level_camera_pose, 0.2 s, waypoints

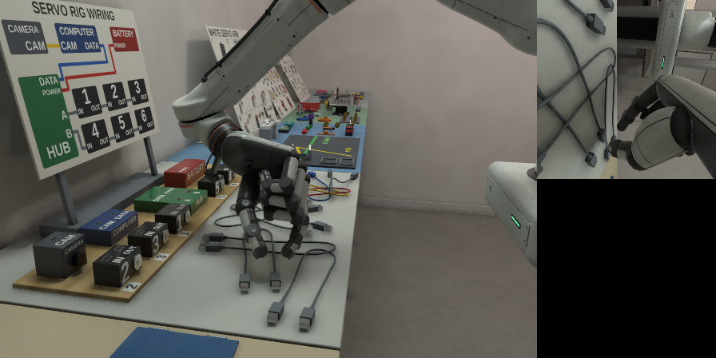R 12 288 650, 0 58 -81, 100 0 0, 2, tips 29 46 177, 30 86 178, 8 53 98, -14 52 85, -30 52 80. Base. Camera 344, 0 28 96, 100 -1 0
R503572412500558419600500500002t500500500i500500500m500500500r500500500l500500500 B500500500

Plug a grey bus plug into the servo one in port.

R503577411501551414600500501002i500499500r500499501l501500500
